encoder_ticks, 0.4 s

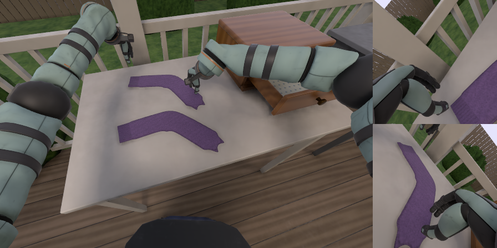R joints 104 39 -86 82 -130 62 -143, 645 -7 856, 0 0 -100, 92 39 0, 28, tips 13 19 104, 17 60 105, 4 60 105. L joints 88 37 -32 40 67 -80 41, 782 273 896, 0 0 -100, -100 -9 0, 28, tips 13 -19 104, 18 -60 105, 4 -60 106. Torso joints 147. Base. Head 2 41. Camera 210 4 1244, 56 3 -83, 4 -100 -1
3229,2497,1071,2984,568,2758,416,28,13,19,104,17,60,105,4,60,105,3044,2471,1680,2506,2808,1135,2519,28,13,-19,104,18,-60,105,4,-60,106,147,0,0,2048,2072,2514

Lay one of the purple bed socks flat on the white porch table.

3224,2497,1069,2988,561,2754,424,28,13,19,104,18,60,105,4,60,105,3026,2472,1680,2522,2806,1141,2520,28,12,-19,104,18,-59,105,4,-60,106,147,0,0,2048,2073,2514
